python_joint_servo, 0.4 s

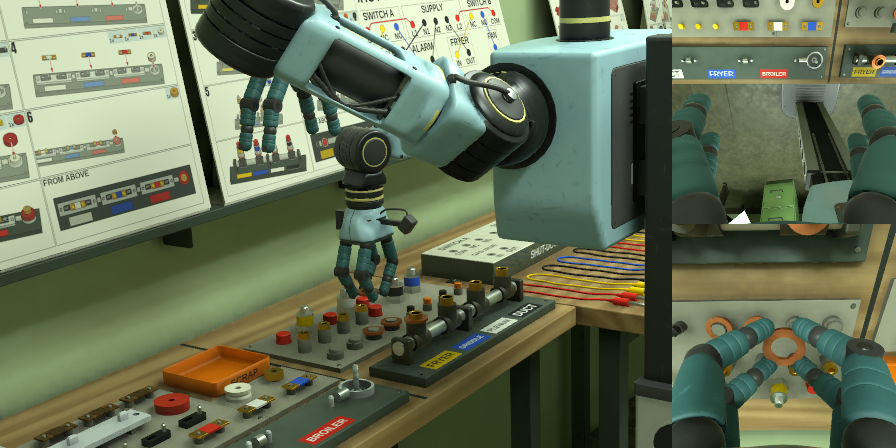R joints 77 29 -92 98 77 -83 -21, 454 -72 95, 1 0 -100, -1 100 0, 13, tips 18 -15 130, 19 14 131, -19 15 130, -19 -14 131. L joints 142 56 -110 118 -54 99 -30, 359 204 388, 0 0 -100, 0 -100 0, 112, tips 19 66 131, 19 -66 131, -19 -66 131, -19 66 131. Torso joints 734. Base. Camera -544 1279 597, 60 -77 -23, -79 -60 -5
right.servo_j([1.343, 0.513, -1.601, 1.704, 1.347, -1.452, -0.372])
right.gripper.move(0.013)
right.move_thumb(0.018, -0.015, 0.130)
right.move_index(0.019, 0.014, 0.131)
right.move_middle(-0.019, 0.015, 0.130)
right.move_ring(-0.019, -0.014, 0.131)
left.servo_j([2.485, 0.975, -1.923, 2.059, -0.941, 1.719, -0.528])
left.gripper.move(0.112)
left.move_thumb(0.019, 0.066, 0.131)
left.move_index(0.019, -0.066, 0.131)
left.move_middle(-0.019, -0.066, 0.131)
left.move_ring(-0.019, 0.066, 0.131)
torso.move(0.734)
base.move(0.000, 0.000, 0.000)

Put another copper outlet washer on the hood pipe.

right.servo_j([1.347, 0.827, -1.645, 2.127, 1.311, -1.447, -0.259])
right.gripper.move(0.001)
right.move_thumb(0.019, -0.012, 0.130)
right.move_index(0.019, 0.007, 0.128)
right.move_middle(-0.019, 0.009, 0.129)
right.move_ring(-0.019, -0.006, 0.128)
left.servo_j([2.484, 0.975, -1.924, 2.059, -0.943, 1.718, -0.529])
